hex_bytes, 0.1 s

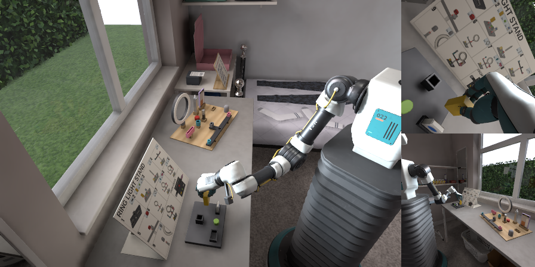R -14 893 687, -1 96 27, -100 -3 7, 13, tips 15 35 126, 21 65 128, 2 63 130, -10 40 66, -21 39 59. Base. Camera 1002, -3 63 78, 100 4 0

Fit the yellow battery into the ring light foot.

8DC7D377F7E97F6807FF6800800800800800800800800800800800800800800800800800800
